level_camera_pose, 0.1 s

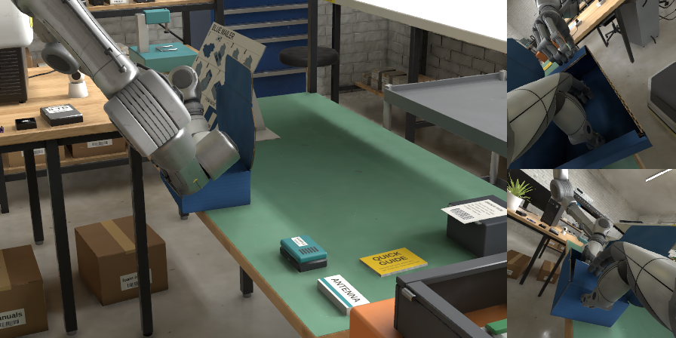R -130 609 1637, -14 84 53, -6 -54 84, 48, tips 14 20 134, 24 83 135, 6 83 135, -11 81 131. L -152 679 1778, 0 100 -1, -35 1 94, 79, tips 10 -1 134, 25 -98 136, 6 -95 135, -11 -100 132. Base. Camera 1477, -1 35 94, 100 2 0
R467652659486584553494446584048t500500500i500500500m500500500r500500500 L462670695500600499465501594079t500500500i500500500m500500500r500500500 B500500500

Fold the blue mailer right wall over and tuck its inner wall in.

R467654660488592537482462591043t500503500i500500501m500498501r500498500 L462671695499600500465500594079t501497500m500495501
